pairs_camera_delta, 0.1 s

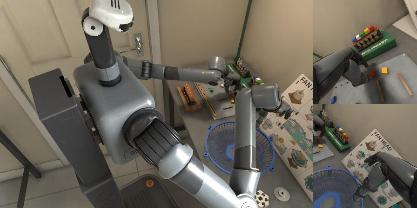R 438 55 885, 7 69 72, 86 -41 31, 96, tips 17 -13 122, 29 106 123, 6 107 125, -18 107 121. L 403 -78 1219, 10 69 72, -91 36 -22, 12, tips 17 -26 123, 25 -65 124, 6 -44 74, -13 -41 66. Base. Camera 897, -7 -69 -72

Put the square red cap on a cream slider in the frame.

R: position x=+0 y=+0 z=+0 | L: position x=+2 y=+6 z=+6 rotation rx=+0.0 ry=+0.2 rz=-0.2 grip=+2 thumb thumb_x=+0 thumb_y=+2 thumb_z=+1 index index_x=+0 index_y=-3 index_z=+1 middle middle_x=+0 middle_y=+0 middle_z=+1 ring ring_x=+0 ring_y=+0 ring_z=+0 | base forward=+0 left=+0 turn_left=+0.0
